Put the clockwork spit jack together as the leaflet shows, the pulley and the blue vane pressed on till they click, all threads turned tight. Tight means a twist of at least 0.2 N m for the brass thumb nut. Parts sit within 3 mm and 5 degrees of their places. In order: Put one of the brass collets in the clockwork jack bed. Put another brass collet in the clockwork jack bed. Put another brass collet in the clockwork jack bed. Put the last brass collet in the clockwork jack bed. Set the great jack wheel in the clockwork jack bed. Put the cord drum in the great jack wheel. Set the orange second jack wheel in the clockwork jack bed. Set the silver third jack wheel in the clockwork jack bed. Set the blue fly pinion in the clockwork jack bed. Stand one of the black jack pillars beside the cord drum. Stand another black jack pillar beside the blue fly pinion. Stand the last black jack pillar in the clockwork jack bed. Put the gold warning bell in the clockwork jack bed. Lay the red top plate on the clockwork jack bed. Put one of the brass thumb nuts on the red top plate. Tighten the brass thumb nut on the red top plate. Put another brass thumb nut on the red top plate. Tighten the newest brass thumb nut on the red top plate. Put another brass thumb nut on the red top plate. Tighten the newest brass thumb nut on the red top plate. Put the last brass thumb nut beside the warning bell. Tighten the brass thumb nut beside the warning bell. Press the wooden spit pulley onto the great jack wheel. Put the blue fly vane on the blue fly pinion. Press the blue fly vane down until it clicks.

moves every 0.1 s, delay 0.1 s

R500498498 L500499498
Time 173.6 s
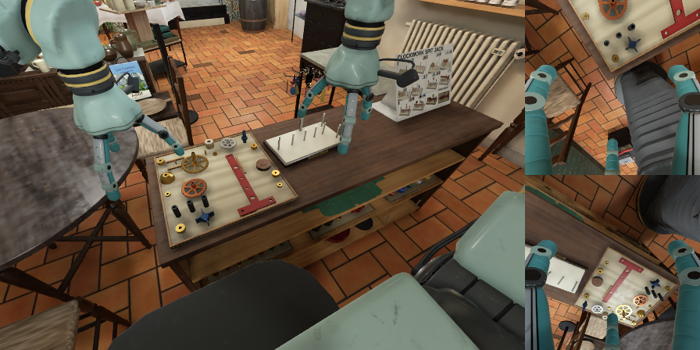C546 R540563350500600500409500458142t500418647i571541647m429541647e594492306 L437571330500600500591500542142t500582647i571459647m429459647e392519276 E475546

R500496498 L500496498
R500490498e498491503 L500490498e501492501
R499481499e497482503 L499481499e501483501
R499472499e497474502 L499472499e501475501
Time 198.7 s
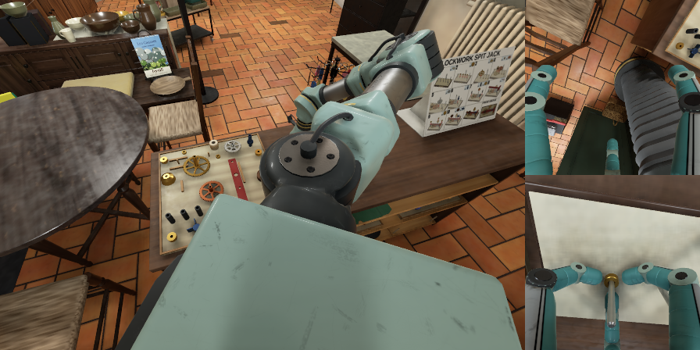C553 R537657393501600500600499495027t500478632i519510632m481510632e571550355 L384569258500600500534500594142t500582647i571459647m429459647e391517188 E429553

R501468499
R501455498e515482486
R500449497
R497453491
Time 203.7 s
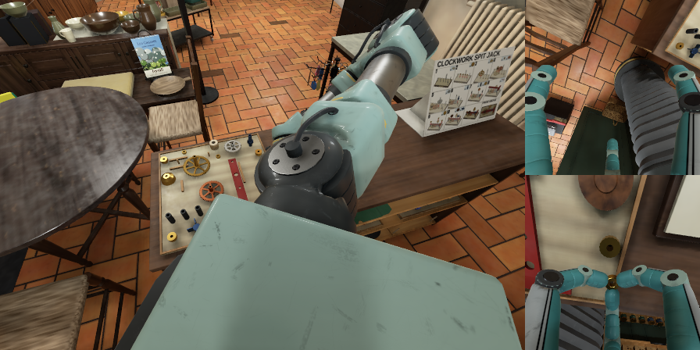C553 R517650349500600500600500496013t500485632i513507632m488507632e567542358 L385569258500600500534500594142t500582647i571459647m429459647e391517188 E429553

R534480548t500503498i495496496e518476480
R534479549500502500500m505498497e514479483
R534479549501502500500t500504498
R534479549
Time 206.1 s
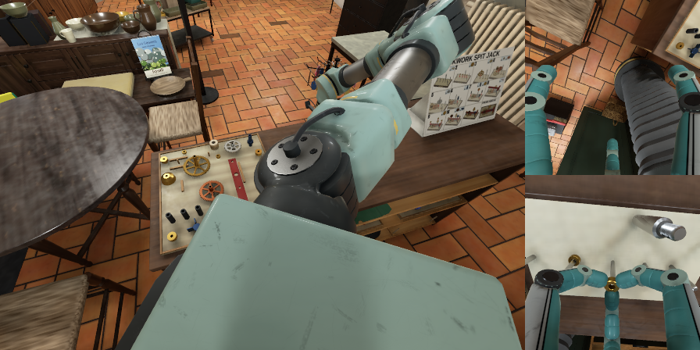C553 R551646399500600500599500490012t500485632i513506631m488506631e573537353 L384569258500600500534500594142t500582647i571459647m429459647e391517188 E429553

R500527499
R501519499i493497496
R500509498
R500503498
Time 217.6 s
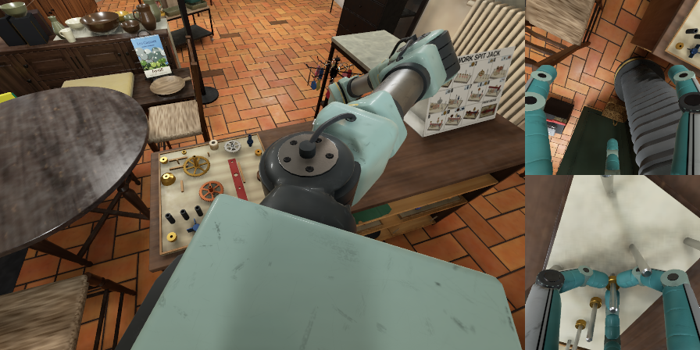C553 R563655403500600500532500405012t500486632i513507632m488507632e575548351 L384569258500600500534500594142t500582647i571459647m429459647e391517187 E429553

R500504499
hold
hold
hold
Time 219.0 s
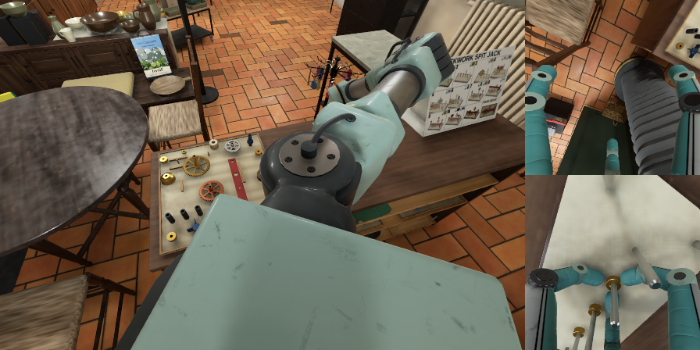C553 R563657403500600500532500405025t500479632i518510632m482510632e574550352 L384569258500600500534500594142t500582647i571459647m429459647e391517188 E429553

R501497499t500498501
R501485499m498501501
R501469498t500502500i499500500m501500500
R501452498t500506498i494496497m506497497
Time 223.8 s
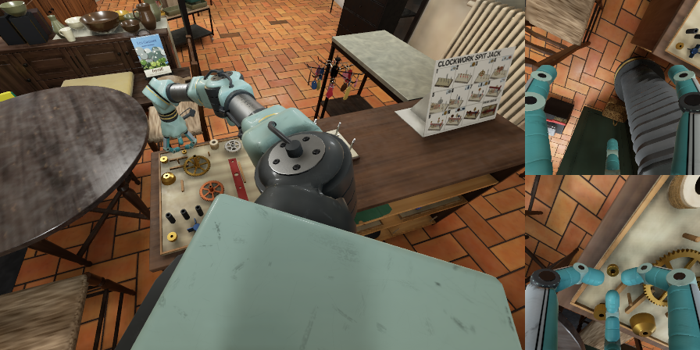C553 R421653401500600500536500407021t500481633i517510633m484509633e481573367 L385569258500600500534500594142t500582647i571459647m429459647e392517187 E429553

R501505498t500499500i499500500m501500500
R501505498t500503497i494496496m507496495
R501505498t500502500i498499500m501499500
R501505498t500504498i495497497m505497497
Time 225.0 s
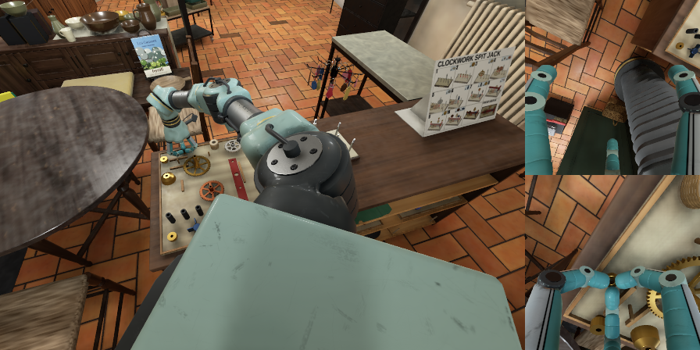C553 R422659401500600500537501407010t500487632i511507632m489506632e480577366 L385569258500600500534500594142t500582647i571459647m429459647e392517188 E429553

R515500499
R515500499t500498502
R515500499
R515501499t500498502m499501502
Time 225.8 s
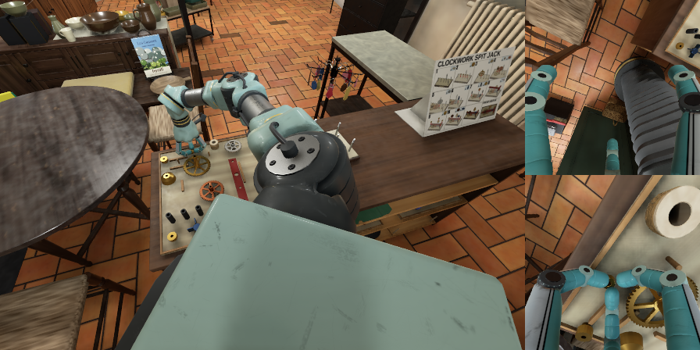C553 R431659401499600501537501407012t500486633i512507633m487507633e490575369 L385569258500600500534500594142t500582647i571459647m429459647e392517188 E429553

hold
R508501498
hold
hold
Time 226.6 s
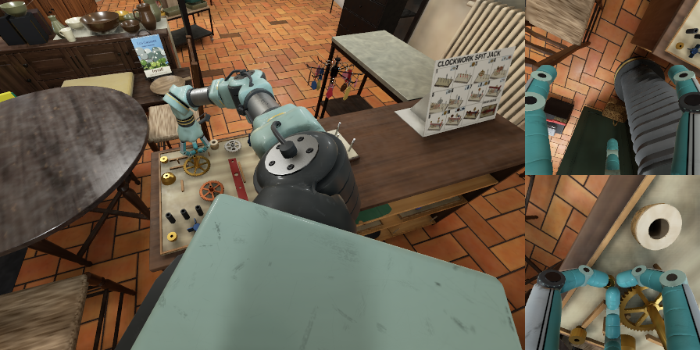C553 R434659401499600500536501407012t500486633i512507633m488507633e494575371 L385569258500600500534500594142t500582647i571459647m429459647e392517188 E429553

R502499499t500494501i503502500m495503501
R502490499t500492501i504502500m493504501
R501479499t500492501m493504501
R499478498500498500500t500498500m497502500
R497484498500496500500t500502499m500499499
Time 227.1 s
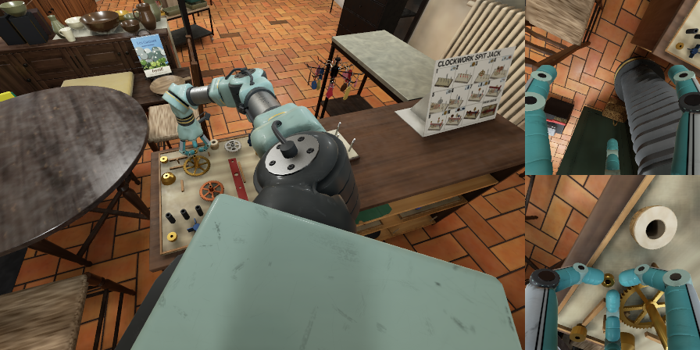C553 R434657401500600500536500407024t500479634i515509633m483511634e495573371 L385569258500600500534500594142t500582647i571459647m429459647e392517187 E429553

R498493498500496500500
Rm501499499
Rm501499500
hold
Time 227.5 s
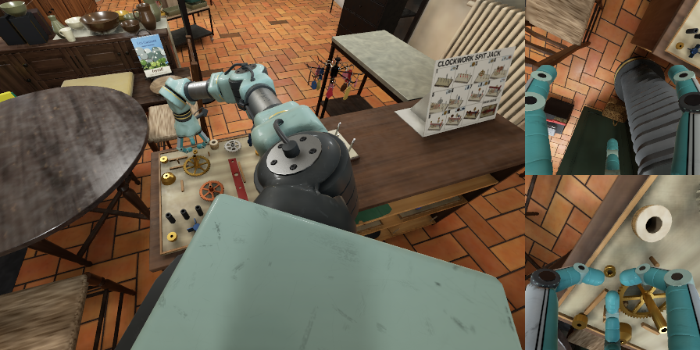C553 R433653401500600500540500408023t500480633i516509633m482510633e494572371 L385569258500600500534500594142t500582647i571459647m429459647e392517187 E429553

hold
R499505498
R498513498
R497519498
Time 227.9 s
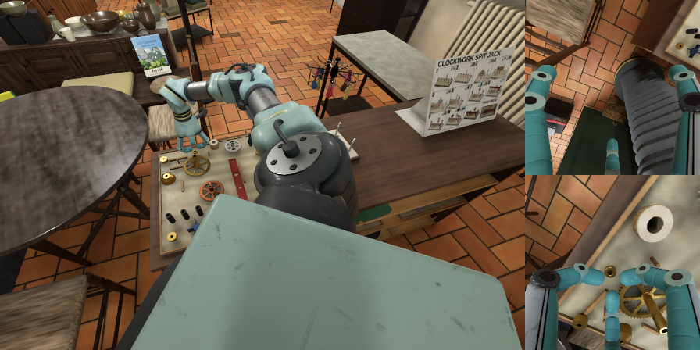C553 R433654401500600500540500408022t500481633i516509633m483509633e494572371 L385569258500600500534500594142t500582647i571459647m429459647e392517187 E429553

R498518499
R499512499
R500505499500500500500
hold
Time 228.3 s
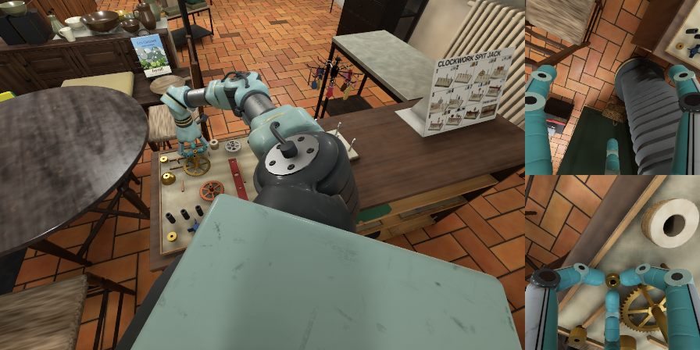C553 R432660401500600500540500408022t500481632i516509633m483509633e491575369 L385569258500600500534500594142t500582647i571459647m429459647e392517187 E429553

hold
hold
Rt500503501i496498500m504498500
Rt500504501i495497500m505498500
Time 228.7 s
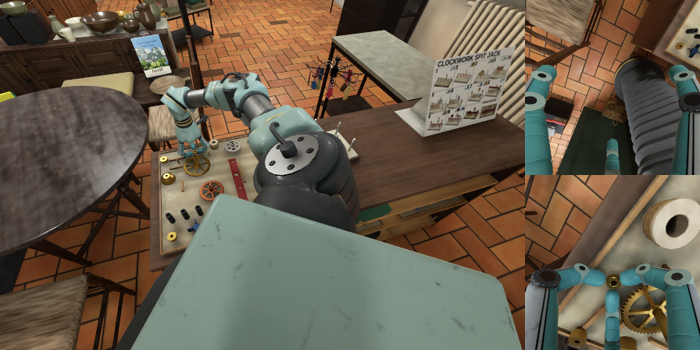C553 R432660401499600500540500408021t500482632i516509633m483509633e490576369 L385569258500600500534500594142t500582647i571459647m429459647e392517188 E429553

Rm505497500
Rt500504500i495497499m505497499
R503500499t500500499i498499499m501499499
Rt500502498i496498497m504498497
Rt500503497i494496495m506497495
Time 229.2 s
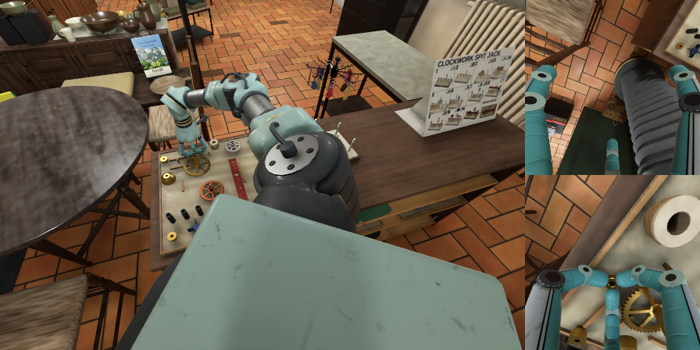C553 R432660401499600500540500408014t500485633i512507633m486508633e490576369 L385569258500600500534500594142t500582647i571459647m429459647e392517188 E429553

Rt500505497i493496495m508496495
R502497499t500503498i495497496m506497497
R502484499t500502499i496498497m504498498
R502469499
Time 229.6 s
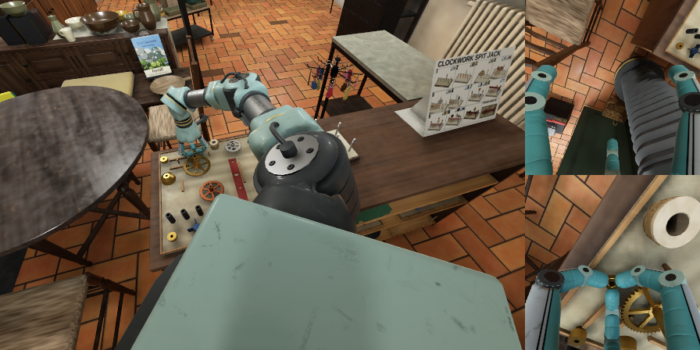C553 R432660401500600500540500408012t500486632i511506632m487507632e491576369 L385569258500600500534500594142t500582647i571459647m429459647e392517188 E429553

R503455498t500503499
R506449498t500503498i495497497m505498497
R515453499500499500500t500504498i494497497m506497497
R526461500t500504497i494496496m507497496
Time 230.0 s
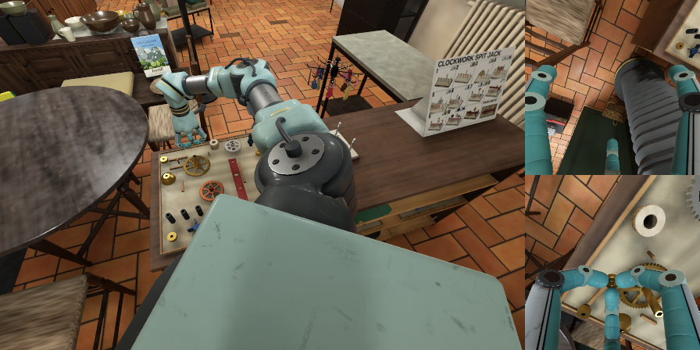C553 R433646401500600500540500408012t500486632i511506632m487507632e495569372 L385569258500600500534500594142t500582647i571459647m429459647e392517187 E429553

R539474501
R549483501
R559490502
R565492502
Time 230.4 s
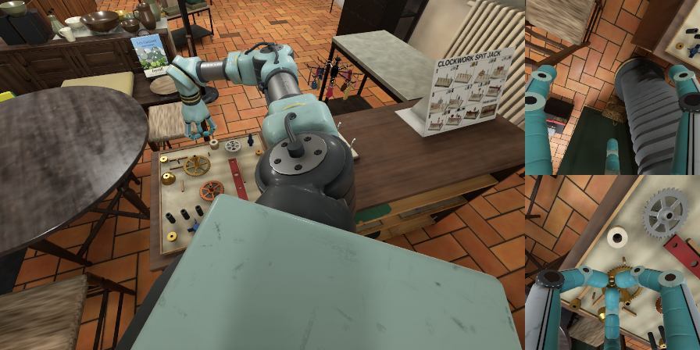C553 R446637401500600500541500409012t500485632i511506632m487507632e508562375 L385569258500600500534500594142t500582647i571459647m429459647e392517187 E429553

R569492502
R569492502
R569492502
R569492502500499500500
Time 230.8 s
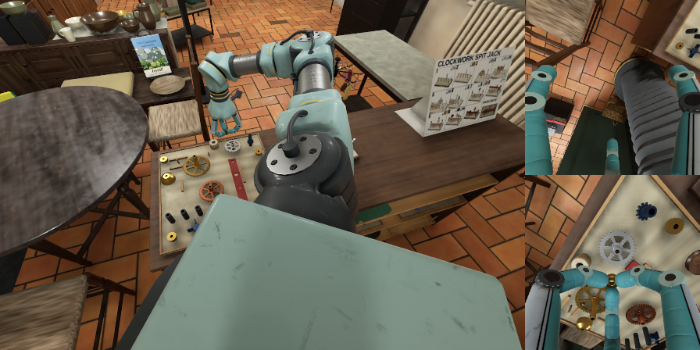C553 R470635402500600500541500409012t500485632i511506632m487507632e529556374 L385569258500600500534500594142t500582647i571459647m429459647e391517187 E429553

R569492502
R569493502
R569493502e541479483
R569493502e539481481
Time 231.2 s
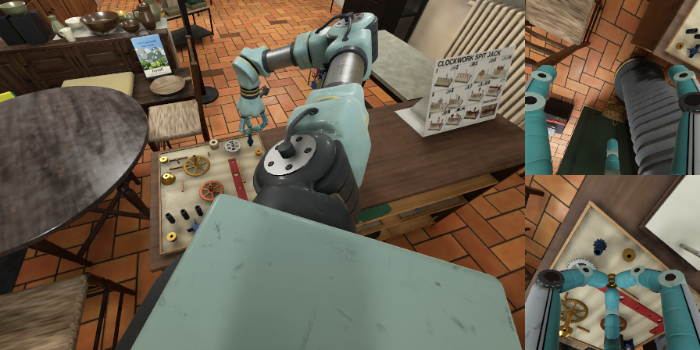C553 R493633403500600500542501409012t500485632i511506632m487507632e547547369 L385569258500600500534500594142t500582647i571459647m429459647e391517187 E429553

R569492502499500500500e536482480
R570493502e534484479
R570492503
R569492502500499500500
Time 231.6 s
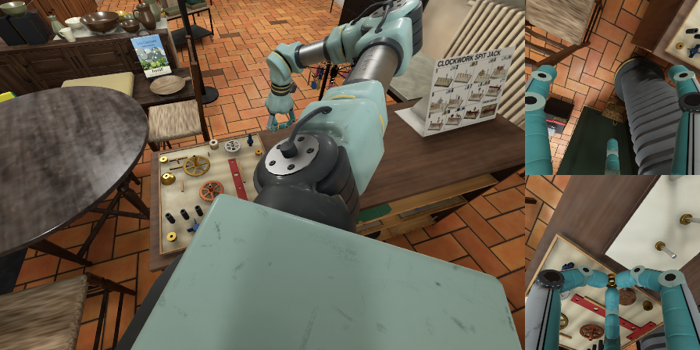C553 R517631404500600500542500409012t500485632i511506632m487507632e561540362 L385569258500600500534500594142t500582647i571459647m429459647e391517187 E429553

R569492502
R569493502
R569493502e523496480
R569493502e521499481
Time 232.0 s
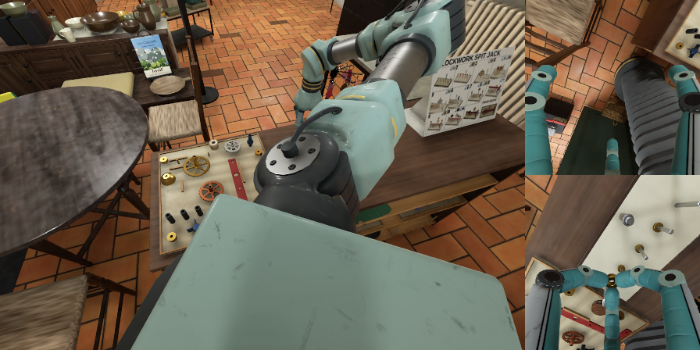C553 R541630406500600500543500410012t500485632i511506632m487507632e571535353 L384569258500600500534500594142t500582647i571459647m429459647e391517187 E429553

R566493502e518501483
R562494502e514503487
R554500502e510507491
R545508501e507513496
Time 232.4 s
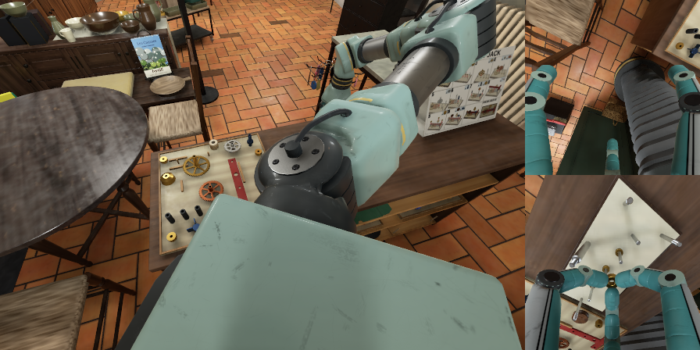C553 R563628407499600500543500410012t500485632i511506632m487507632e578535347 L384569258500600500534500594142t500582647i571459647m429459647e391517188 E429553

R531518500500499499500
R519524500
R508519500
hold
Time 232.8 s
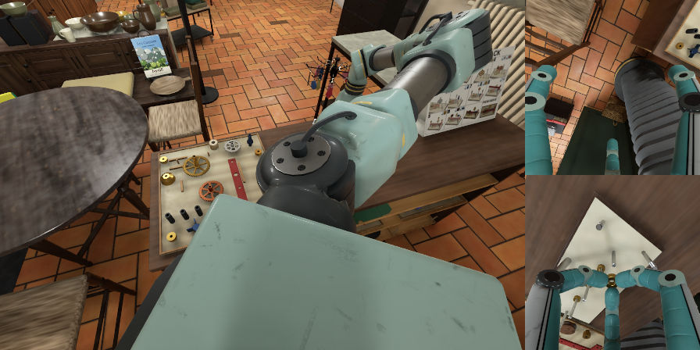C553 R574634407500600499543499410012t500485632i511506632m487507632e579539346 L384569258500600500534500594142t500582647i571459647m429459647e391517188 E429553

hold
hold
R501506497
R502514497
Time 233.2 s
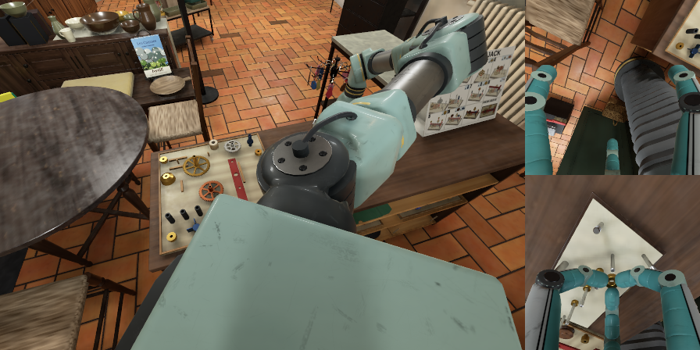C553 R574636407500600499543499410012t500485632i511506632m487507632e579541346 L384569258500600500534500594142t500582647i571459647m429459647e391517187 E429553

R501517497
R501516499
R500517499
R500521499
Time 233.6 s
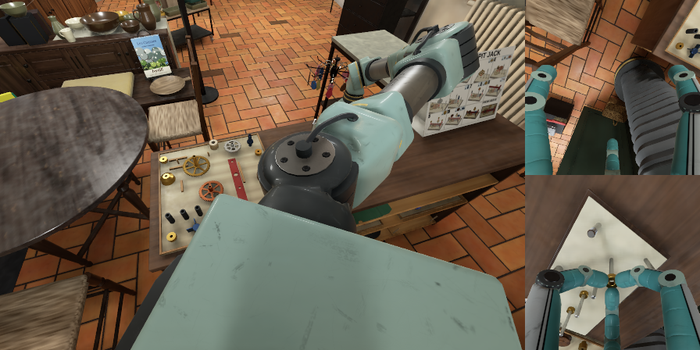C553 R574642407500600499543499410012t500485632i511506632m487507632e579544347 L384569258500600500534500594142t500582647i571459647m429459647e391517187 E429553

R500526498501500500500
R500529499
R500527498
R500521499
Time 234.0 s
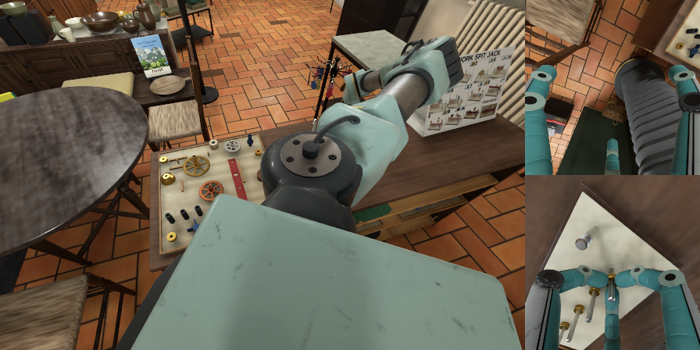C553 R574652407500600500543500410012t500485632i511506632m487507632e577550349 L384569258500600500534500594142t500582647i571459647m429459647e391517187 E429553

R501512498
hold
R501500498t500505497m506496496
hold
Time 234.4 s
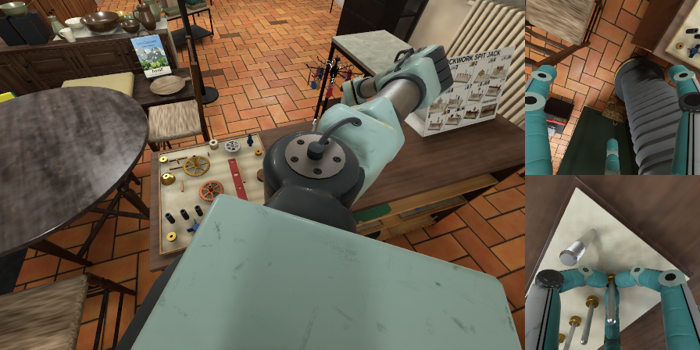C553 R574656407500600500543500410012t500485632i512506632m487507632e576554350 L384569258500600500534500594142t500582647i571459647m429459647e391517188 E429553

hold
Rt500504498i495497497m504497498
Rt500501499i498499499m502499499
Rt500499500i501500500m499500500
Rt500498500i502501500m498501500
Rt500496500i503502500m497502500
Rt500495500i504503500m496503500
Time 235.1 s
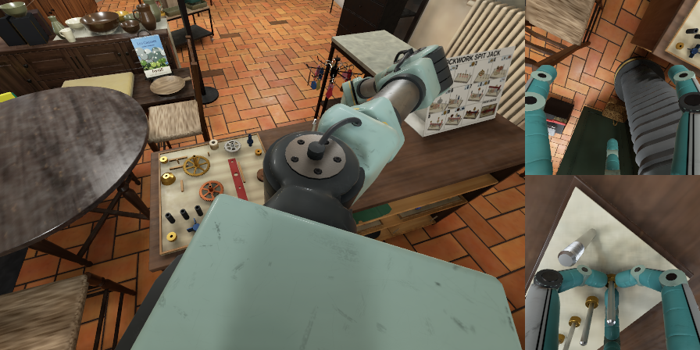C553 R574656407500600500543500410014t500484632i513506632m486507632e576554350 L384569258500600500534500594142t500582647i571459647m429459647e391517188 E429553

Rt500494500i506504500m495503500
Rt500497501m496503501
hold
hold
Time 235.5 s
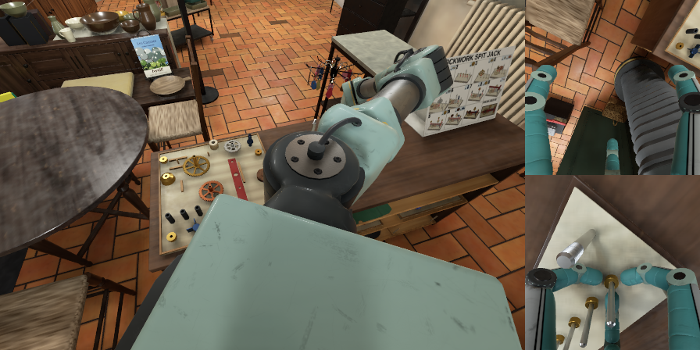C553 R574656406500600500543500410026t500478632i518510632m481510632e576554350 L384569258500600500534500594142t500582647i571459647m429459647e391517187 E429553

R500496499
R500483499i500501501e504493497
R500468499
R501452498
R500444498
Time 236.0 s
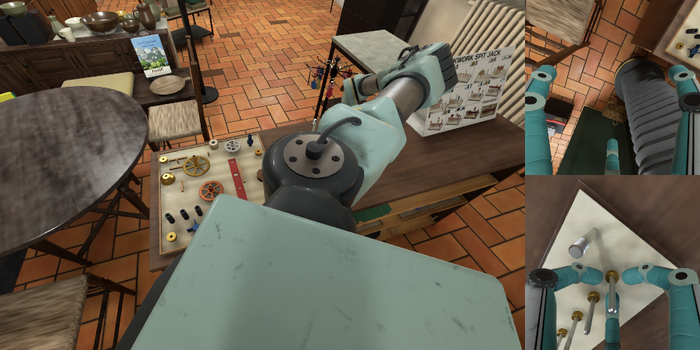C553 R574652406500600500543500410028t500478633i519511633m481511633e577551349 L384569258500600500534500594142t500582647i571459647m429459647e391517187 E429553

R494445497
R486452496
R474467494
R463480492e496485501
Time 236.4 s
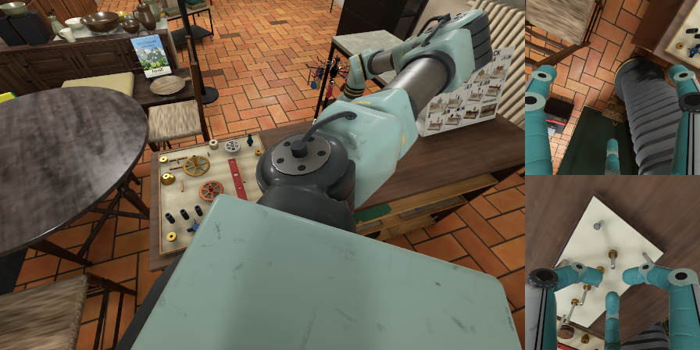C553 R572634406500600500543500410028t500478633i519511633m481511633e580538346 L384569258500600500534500594142t500582647i571459647m429459647e391517188 E429553

R451491490e493491505
R441497488e489497511
R435500487
R433501486
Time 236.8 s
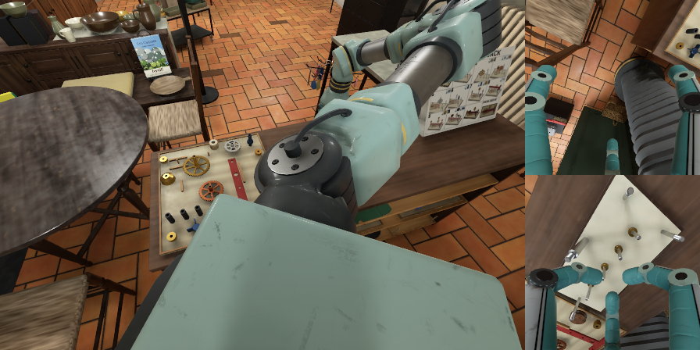C553 R557629404500600500543500410028t500478633i519511633m481511633e578533346 L384569258500600500534500594142t500582647i571459647m429459647e391517188 E429553

R433501486
R432501486
R432501486e476510522
R432501485
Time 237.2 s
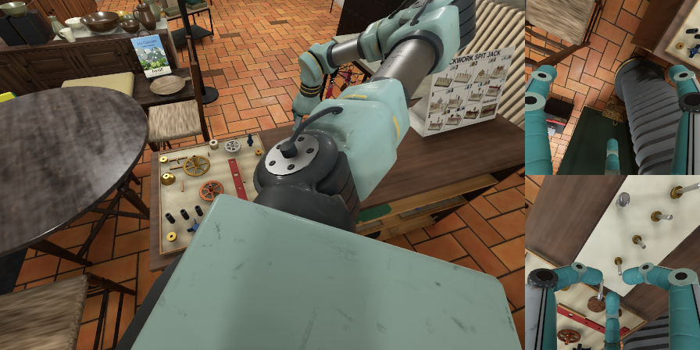C553 R534630400501600500543500410028t500478633i519511633m481511633e571533353 L384569258500600500534500594142t500582647i571459647m429459647e391517188 E429553

R432501486
R432501486
R432501486
R432501486
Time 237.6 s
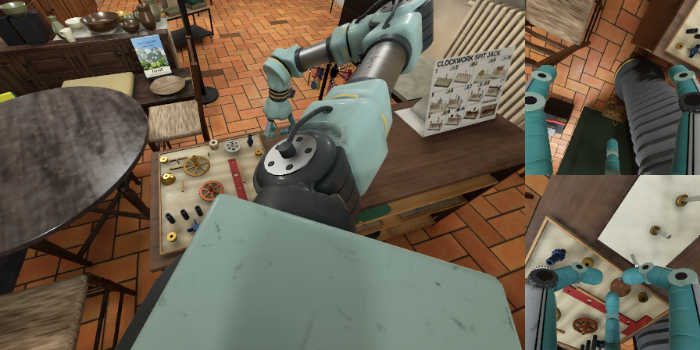C553 R510631395500600500543500410028t500478633i519511633m481511633e561538361 L384569258500600500534500594142t500582647i571459647m429459647e391517187 E429553

R432501485
R432501485
R432501486
R432501486
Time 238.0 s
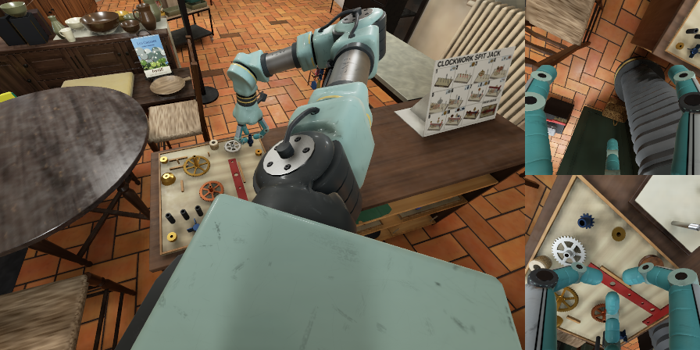C553 R486632391500600500543500410028t500478633i519511633m481511633e547546369 L385569258500600500534500594142t500582647i571459647m429459647e391517187 E429553

R432501486
R433501486
R434500486e440524507
R436501487
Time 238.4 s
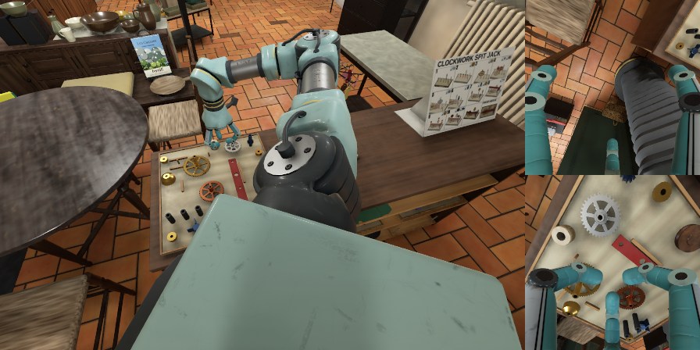C553 R462633387500600500543500410028t500478633i519511633m481511633e529556374 L385569258500600500534500594142t500582647i571459647m429459647e391517187 E429553

R444503488
R455508490
R470516493
R483522495501501501500
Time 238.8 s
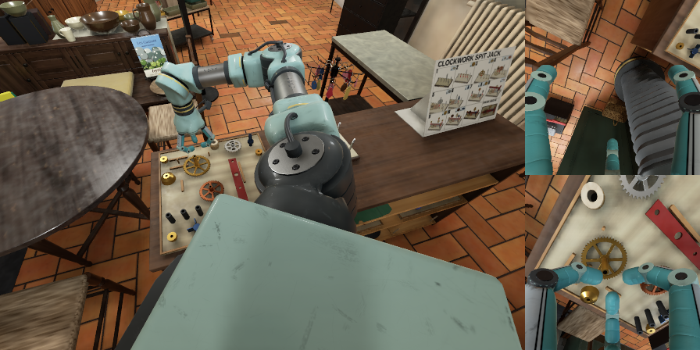C553 R442634383500600500543500410028t500478633i519511633m481511633e511562375 L385569258500600500534500594142t500582647i571459647m429459647e392517187 E429553

R493518497
hold
hold
hold
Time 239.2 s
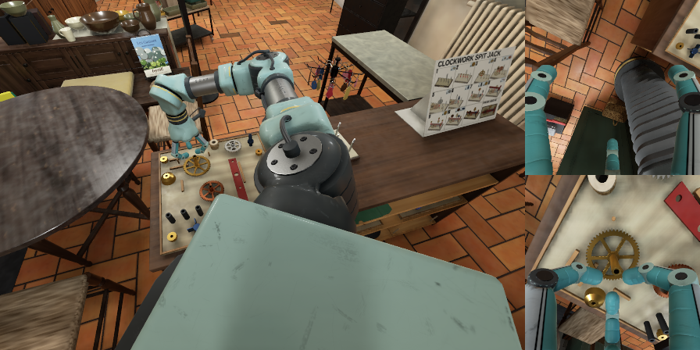C553 R437641382500600500543500410028t500478633i519511633m481511633e506566374 L385569258500600500534500594142t500582647i571459647m429459647e392517187 E429553

hold
R500498499500498500500t500502499i498498499m502499499
R499498500500497500500t500504498i494496497m506497497
Rt500502499i497498498m503499498
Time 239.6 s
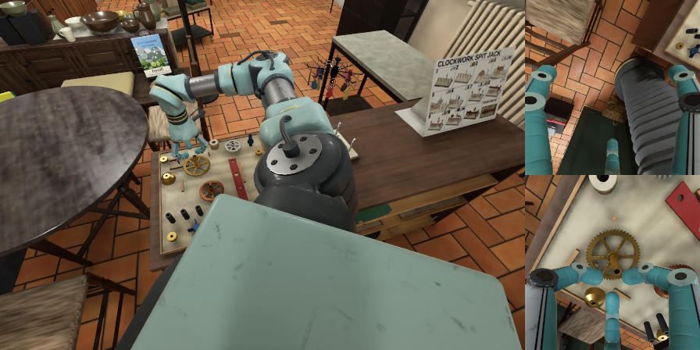C553 R437641382500600500544500410026t500479632i518510633m482510632e506566374 L385569258500600500534500594142t500582647i571459647m429459647e392517187 E429553

Rt500504498i494497497m505497497
R501499499500499500500t500499502i502502502m498501502
Rt500499501
hold
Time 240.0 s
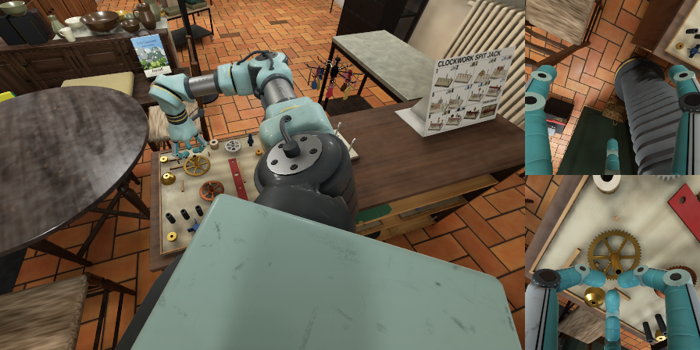C553 R437641383500600500545500411019t500482632i515509631m485509631e506566374 L385569258500600500534500594142t500582647i571459647m429459647e392517187 E429553

hold
R502498499i501500500
R503498499500501500500
hold
hold
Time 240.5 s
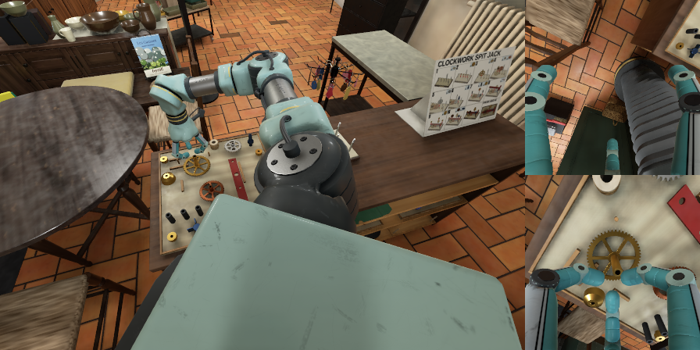C553 R437641383500600500545500411023t500480632i517510633m483510633e506566374 L385569258500600500534500594142t500582647i571459647m429459647e392517187 E429553

hold
R500498499
R500498499500499500500
hold
R500498498
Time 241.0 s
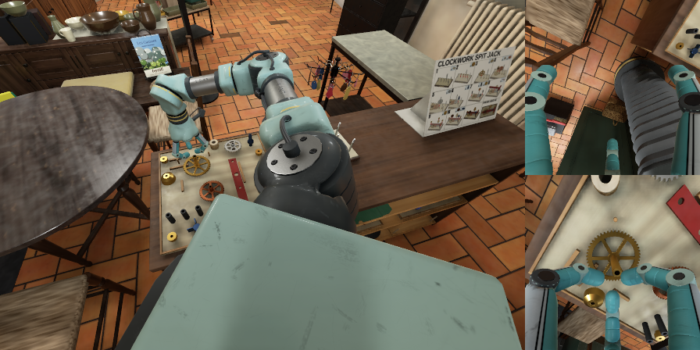C553 R437641383500600500545500411023t500480632i517510633m483510633e506566374 L385569258500600500534500594142t500582647i571459647m429459647e392517187 E429553

R500498498500500500500
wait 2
R503508498501500505500
R506518496502500509500
R507524496502500509500
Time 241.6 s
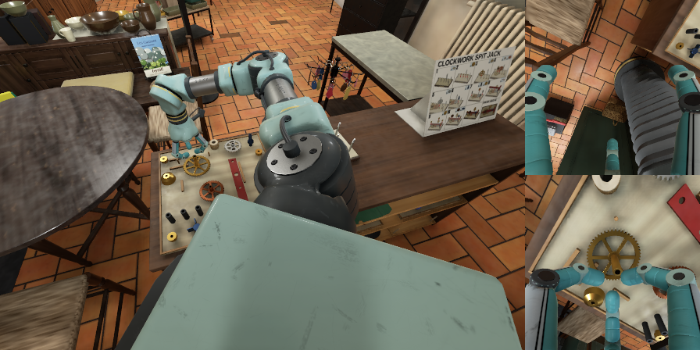C553 R437641382499600500546501411023t500480632i517510633m483510633e506566374 L385569258500600500534500594142t500582647i571459647m429459647e392517187 E429553

R504522497
R501514498
R500507499
hold
